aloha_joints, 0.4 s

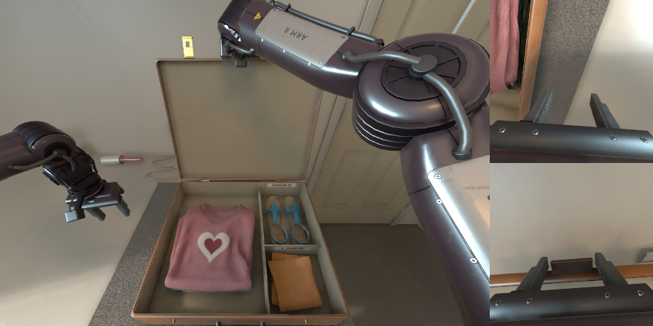R joints 122 -8 -118 37 -46 -10 -39, 822 14 585, 95 0 -31, 0 -100 0, 74. L joints 122 71 -126 101 -78 5 -49, 470 405 216, 9 1 -100, -21 98 -1, 60. Torso joints 765. Base. Head 0 40. Camera 142 3 705, 76 0 -65, 0 -100 0
[2.124, 1.232, -2.198, 1.769, -1.361, 0.093, -0.860, 0.54, 2.124, -0.136, -2.057, 0.650, -0.807, -0.170, -0.675, 0.67, 0.765, 0.000, 0.000, 0.000, 0.001, 0.702]

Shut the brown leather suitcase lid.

[2.123, 1.232, -2.198, 1.769, -1.360, 0.093, -0.860, 0.54, 2.123, -0.139, -2.057, 0.642, -0.808, -0.165, -0.679, 0.58, 0.765, 0.000, 0.000, 0.000, 0.001, 0.703]
